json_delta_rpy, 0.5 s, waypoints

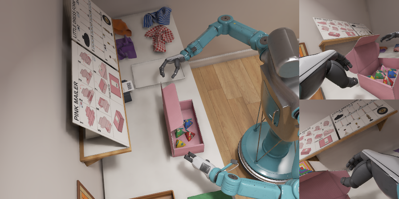R 657 -223 1009, 44 85 -30, 90 -42 13, 36, tips 15 22 124, 21 72 125, 4 73 126. L 637 247 957, 12 -67 -73, -79 38 -49, 36, tips 15 -21 125, 21 -72 126, 4 -72 125. Base. Camera 787 799 2213, 0 -59 -80, -98 17 -12

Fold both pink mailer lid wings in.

{"right": {"position": {"x": 38.3, "y": -6.3, "z": -9.2}, "rotation": {"roll": 6.8, "pitch": 5.4, "yaw": 2.2}, "thumb": {"thumb_x": 0.0, "thumb_y": -0.5, "thumb_z": 0.2}, "index": {"index_x": 0.0, "index_y": 0.0, "index_z": 0.2}}, "left": {"position": {"x": 20.4, "y": 9.5, "z": 23.2}, "rotation": {"roll": -20.4, "pitch": 18.5, "yaw": 16.5}, "grip": 0.37, "thumb": {"thumb_x": 0.1, "thumb_y": 0.1, "thumb_z": 0.0}, "middle": {"middle_x": 0.0, "middle_y": -0.5, "middle_z": 0.0}}, "base": {"forward": 0.1, "left": -0.2, "turn_left": 0.0}}
